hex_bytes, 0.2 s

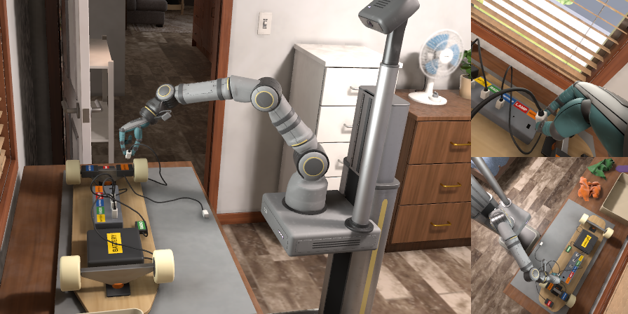R -280 661 1588, -5 94 -33, -97 -13 -23, 4, tips 13 26 105, 13 48 106, 6 38 53. Base. Camera 842, 3 38 92, 100 -8 0

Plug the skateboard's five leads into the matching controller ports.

87B8D69288A4A29846FFF800800800800800800800800800800800800
